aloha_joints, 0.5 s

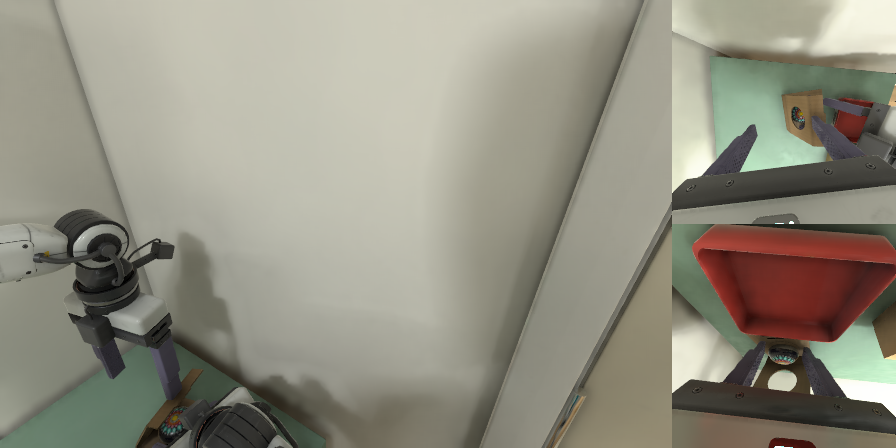R joints 26 -9 -50 84 6 -61 11, 508 182 20, 53 50 -69, -69 73 0, 69. L joints 102 35 -112 81 -80 77 17, 542 231 117, 2 4 -100, -44 -89 -5, 102. Torso joints 372. Base. Camera 159 -15 570, 87 -15 -46, -16 -99 0
[1.774, 0.615, -1.962, 1.419, -1.405, 1.344, 0.295, 0.80, 0.447, -0.160, -0.867, 1.466, 0.108, -1.070, 0.188, 0.54, 0.372, 0.000, 0.000, 0.000]

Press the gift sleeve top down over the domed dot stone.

[1.774, 0.614, -1.964, 1.419, -1.408, 1.344, 0.297, 0.79, 0.421, -0.122, -0.863, 1.612, 0.114, -1.181, 0.193, 0.54, 0.372, 0.000, 0.000, 0.000]
